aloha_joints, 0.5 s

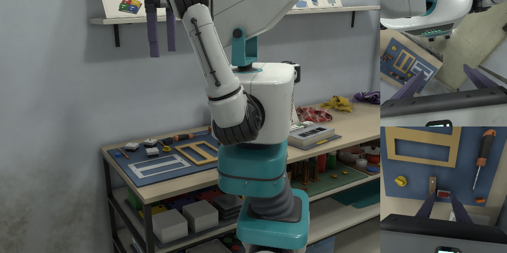R joints 99 109 -102 102 -94 87 -50, 263 -597 78, 0 0 -100, 68 -73 0, 52. L joints 162 9 -113 71 -21 109 -122, 303 37 518, 0 0 -100, 0 100 0, 128. Torso joints 395. Base. Camera -102 1061 634, 29 -90 -31, -95 -30 -4
[2.835, 0.152, -1.979, 1.234, -0.362, 1.899, -2.123, 1.00, 1.736, 1.908, -1.783, 1.777, -1.635, 1.524, -0.875, 0.40, 0.395, 0.000, 0.000, 0.000]

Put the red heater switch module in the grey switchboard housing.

[2.835, 0.152, -1.979, 1.234, -0.362, 1.899, -2.123, 1.00, 1.706, 1.898, -1.837, 1.766, -1.640, 1.442, -0.874, 0.40, 0.395, 0.000, 0.000, 0.000]
